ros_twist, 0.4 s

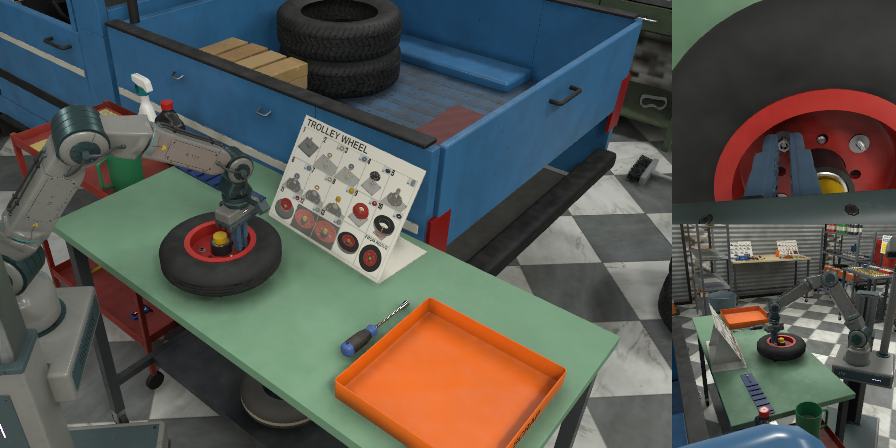R 182 -495 958, 0 1 -100, -76 64 0, 9. Base. Camera -1163 -579 1939, 82 -9 -57, -10 -99 1

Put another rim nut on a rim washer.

twist: {linear: {x: 0.000, y: 0.000, z: -0.005}, angular: {x: 0.00, y: 0.00, z: -0.25}}
gripper: {position: 0.000}
cmd_vel: {linear: {x: 0.000, y: 0.000}, angular: {z: 0.000}}
